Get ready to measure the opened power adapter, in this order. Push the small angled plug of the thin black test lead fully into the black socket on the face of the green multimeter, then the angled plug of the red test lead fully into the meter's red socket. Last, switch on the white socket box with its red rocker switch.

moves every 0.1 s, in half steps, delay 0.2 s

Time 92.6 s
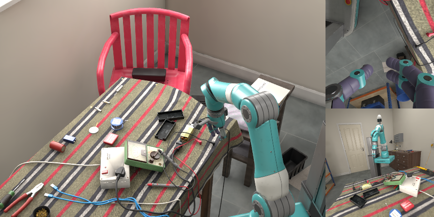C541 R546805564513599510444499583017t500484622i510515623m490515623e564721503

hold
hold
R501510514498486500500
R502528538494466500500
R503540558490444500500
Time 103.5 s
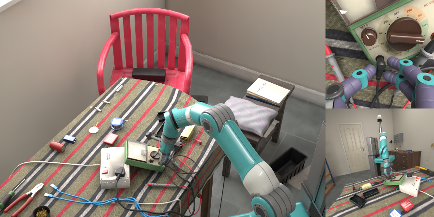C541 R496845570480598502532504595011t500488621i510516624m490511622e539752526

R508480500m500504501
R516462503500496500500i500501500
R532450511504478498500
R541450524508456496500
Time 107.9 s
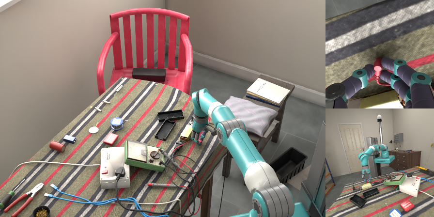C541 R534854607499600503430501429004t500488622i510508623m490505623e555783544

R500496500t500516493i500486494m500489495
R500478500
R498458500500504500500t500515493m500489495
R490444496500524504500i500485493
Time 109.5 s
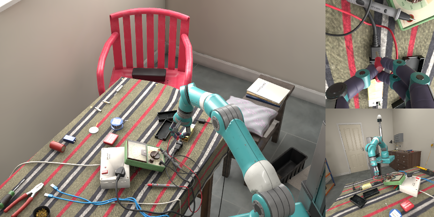C541 R510836596482598507411481542000t500491621i510508623m490503621e548761536

R447504478489550512500
R461514486494534508500
R476524493496516504500
R490518498
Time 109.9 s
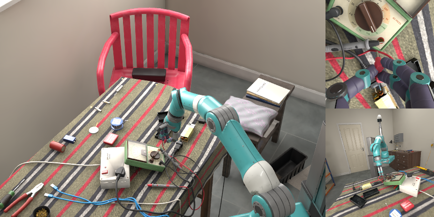C541 R499836591476597508438478575000t500491621i510508623m490503621e544759533

R496506500
hold
hold
R502502500502500500500
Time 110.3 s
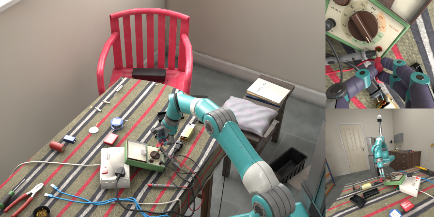C541 R497839591475597508441478578000t500491621i510508623m490503621e542761533

R516506501510502500500
R528510501518504501500
R526518499520504501500i500478487m500489495
R514530497518504499500
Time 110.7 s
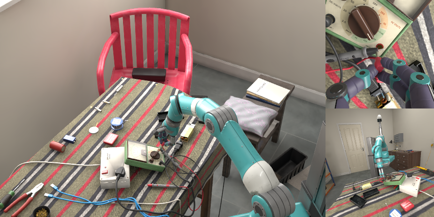C541 R499840591475596513442474577000t500491621i510508623m490503621e543759533

R500534498
R492530498
R494518492
R499506486502500500500
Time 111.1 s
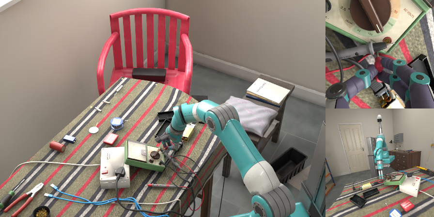C541 R501846591476594523443467575000t500491621i510507623m490503622e543755531

R501500482
R501498486
R504488498
R508478508
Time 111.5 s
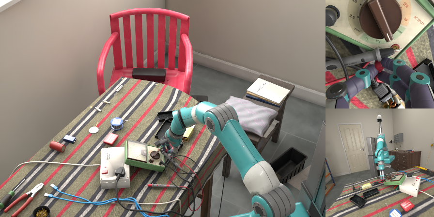C541 R501848588476594524443466575000t500491621i510507623m490503622e543755530

R501468512
R492466510502502498500
R480474507i500477487m500490496
R474482507
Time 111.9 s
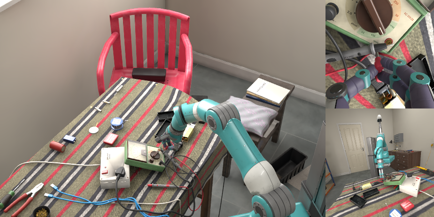C541 R501843590476594524443466575000t500491621i510507623m490503622e544753530

R482492505
hold
Rt500519490i500479488m500493497
Rt500515493i500482490m500496498
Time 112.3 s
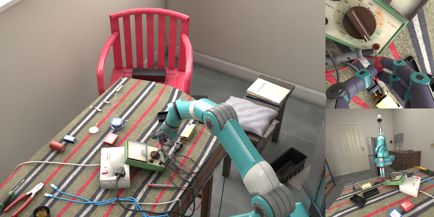C541 R497839591477594525444466575000t500491621i510507623m490503622e542753529

R502500500502498500500
R514504501504496500500
R526510501506492500500
R526522501508492500500
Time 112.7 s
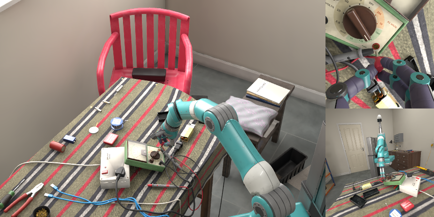C541 R497840591476594526443465574001t500490622i510507623m490503622e542753529

R516532501508492500500
R502534498
R492532498
R494522494
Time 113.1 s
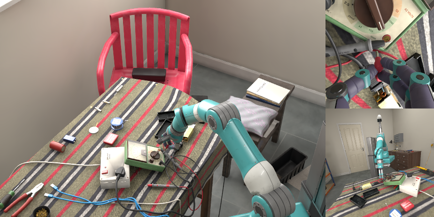C541 R502845591475592529439462569001t500490622i510507623m490503622e544752530

R501512488
R507508484
R511508484
R513508485
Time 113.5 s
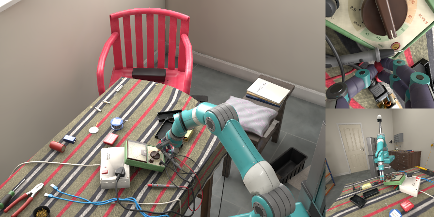C541 R501849589475592529439462569001t500490622i510507623m490503622e543755530

R513504487
R510494498t500516492i500486494m500490495
R508480510
R503466514502500500500
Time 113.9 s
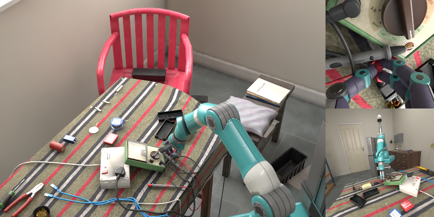C541 R504850586475592529439461569001t500490622i510507623m490503622e543753529

R497460512504502498500
R482464509504502496500
R468474509504502494500
R466482506504504494500
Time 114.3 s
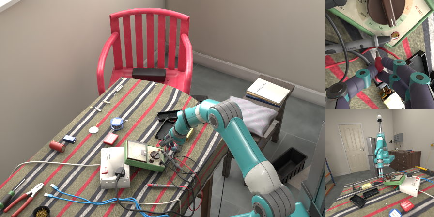C541 R504843589476592531439461569000t500491622i510508624m490503622e545750528

R470486505504502496500
R482492503
R492498502502500500500
hold
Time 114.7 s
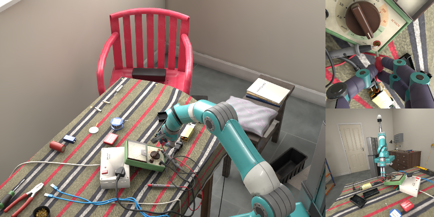C541 R497839590479592534439461569000t500491622i510508624m490503622e541751527

hold
R502508502490506506500
R502518506484512509500
R498520506488508507500
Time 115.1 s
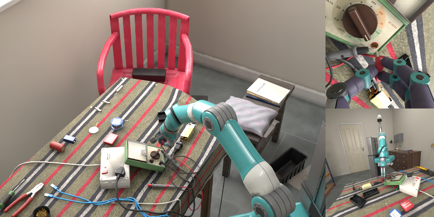C541 R497839590479592534439461569000t500491622i510508624m490503622e541751526

R494520500
R492518498
R492516500
R494508498
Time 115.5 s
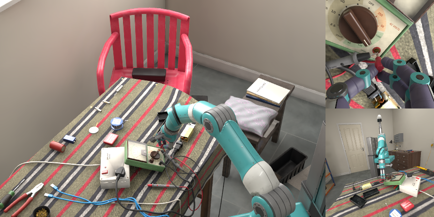C541 R496844591477593528444464575000t500491622i510508624m490503622e541755529

R494502494
hold
R498502498
R496506498504502496500t500517491i500482492m500489494
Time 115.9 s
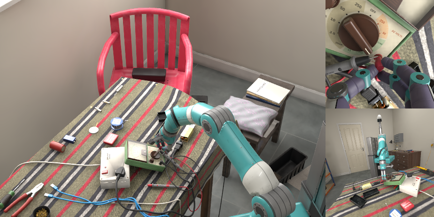C541 R495845590477593528444464575000t500491621i510508624m490503622e540756529

R494512496510506494500t500518490i500481491m500488493
R492518496512506493500t500520488i500480489m500486492
R490522496512506493500t500521488i500479489m500485492
R488526495512506493500
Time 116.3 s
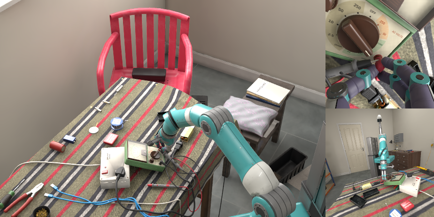C541 R495846590480592533445461574000t500492621i510509624m490503622e539756528

R486526493510504492500
R486524495
hold
R494516500492496504500
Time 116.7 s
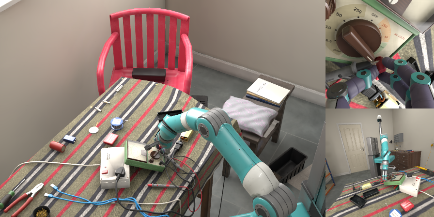C541 R494846590485589542446457572000t500493620i510509624m490504622e536756526

R498508502484492507500
R500502504480492507500
R502496502482494507500
R502496502488496505500
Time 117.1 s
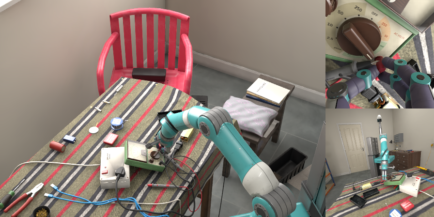C541 R494846590481591536445460573000t500493620i510509624m490503622e537756527

R502496502494498504500
R502496502t500515492i500483492m500490495
R502498502t500514493i500484493m500491495
R502498502
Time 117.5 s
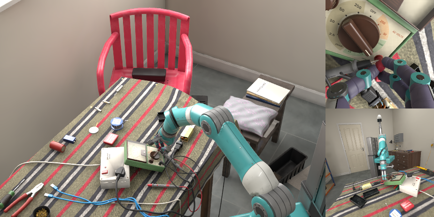C541 R494846590477593528444464575000t500492621i510509624m490503622e539757529

R502498500
Rt500515492
hold
hold
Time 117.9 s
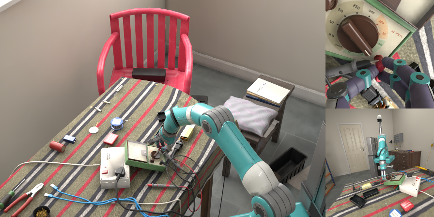C541 R495845590477593528445464575000t500492621i510509624m490503622e540757529

R498496498
R500496498t500517490i500482491m500489494
Rt500519489i500481490m500487493
R500498500t500521487i500479489m500486492
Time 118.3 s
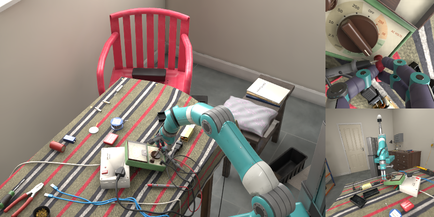C541 R495845590477593528445464575000t500492621i510509624m490503622e540756529

hold
hold
R498502500t500525483i500475486m500482490
R498504500t500524484i500477487
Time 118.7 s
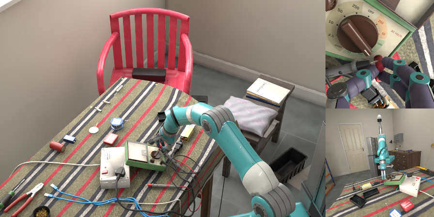C541 R495845590477593528444464575000t500492621i510509624m490503622e540756529

Rt500509496i500492497m500494497
Rt500499500i500501500m500501500
Rt500498500i500502500m500502500
Rt500497500i500503500m500504500
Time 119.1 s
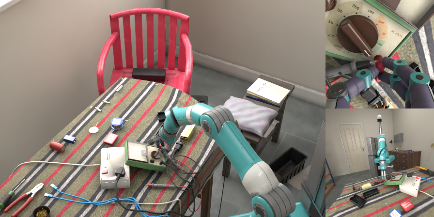C541 R495846590477593528444464575000t500492621i510509624m490503622e540757529

Rt500496499i500504499m500505500
Rt500493500i500506499m500510501
Ri500504499
Rt500496501m500506501
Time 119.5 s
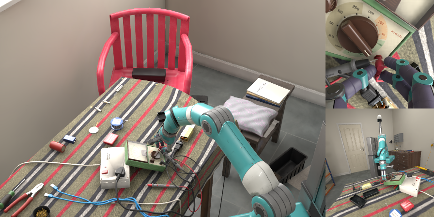C541 R495845590477593528445464575008t500488621i510513624m490507622e540757529

Rt500498501
R500498500i500499500
R506484500
R512466499t500494501i500505500m500506501
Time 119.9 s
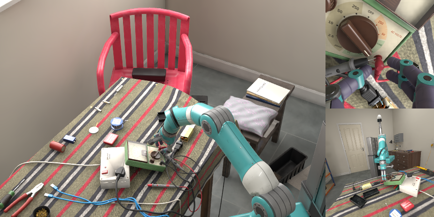C541 R495845590477593528445464575018t500483622i510516623m490514623e540757529

R504448492t500486500i500514499m500515500
R487440485498500502500t500485500i500516500m500517500
R455448474498502504500t500490500
R430460465498504508500
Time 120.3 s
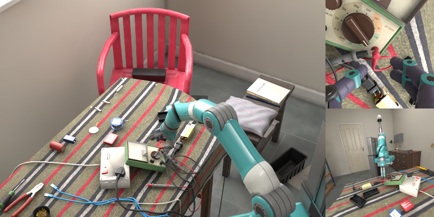C541 R496837589477593528445464575034t500474622i510522623m490522623e541752527

R416470458498504510500
R412476458496504510500
R410480458495504512500
R410482458495506514500
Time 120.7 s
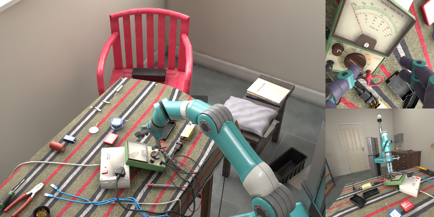C541 R480829581472592527449462577050t500468622i510531623m490532623e537749522

R412484458495506512500
R412488458497504512500
R412492460497504512500
R416494462498504510500
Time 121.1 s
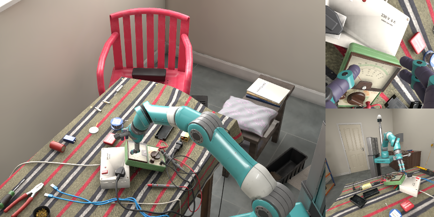C541 R461825572466590525455461580050t500468622i510531623m490532623e529753518

R425498467498502508500
R439504471498502506500
R461514482
R478522491
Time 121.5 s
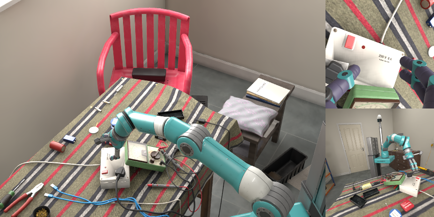C541 R444824564461589524460460582050t500467622i510531623m490532623e521763514

R492516498
R498506500
hold
hold
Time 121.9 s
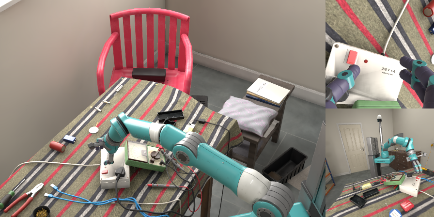C541 R440828562460588524460460582050t500467622i510531623m490532623e518770513

R498516500
R498534500
R498538500
R498532502
R500524500
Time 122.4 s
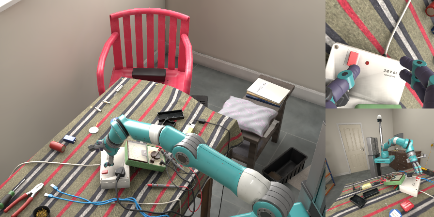C541 R440831562460588524460460582050t500467622i510531623m490532623e517772513

R500518500
R500514500
Rt500499500
R500492500
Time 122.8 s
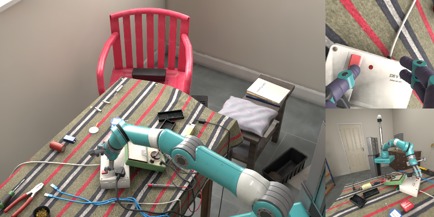C541 R440837562460588524460459582049t500468622i510531623m490532623e517774514

R500470500t500495500i500504500m500504500
R504444498t500487500i500512500m500512500
R508428494t500486500i500514500m500513500
R514424493
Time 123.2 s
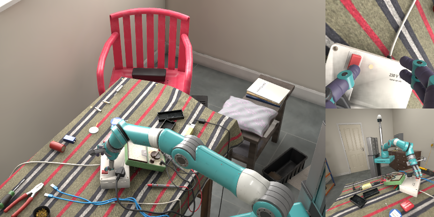C541 R440835562460588524460460582051t500467622i510532623m490532623e517773513

R516428491
R516438491
R514452491
R508474494m500501500
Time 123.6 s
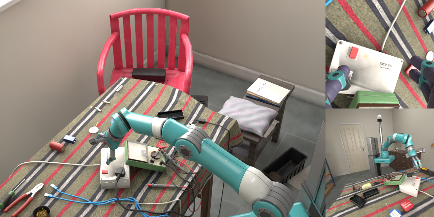C541 R442819561460588524461459582077t500454622i510545624m490545623e520761512

R502490498
hold
hold
hold
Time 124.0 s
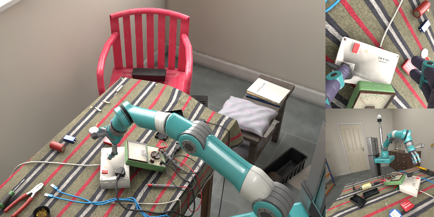C541 R444813560460588524461459582078t500453622i510546623m490545623e522756510

hold
hold
hold
hold
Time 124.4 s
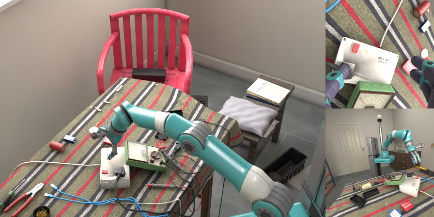C541 R444813560460588524460459582078t500453622i510546623m490546623e522756510

hold
hold
hold
hold
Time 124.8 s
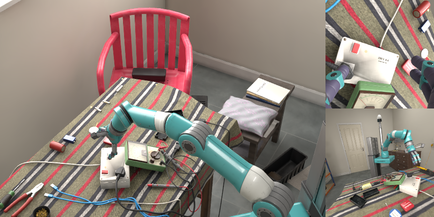C541 R444813560460588524460459582078t500453622i510546623m490546623e522756510

done
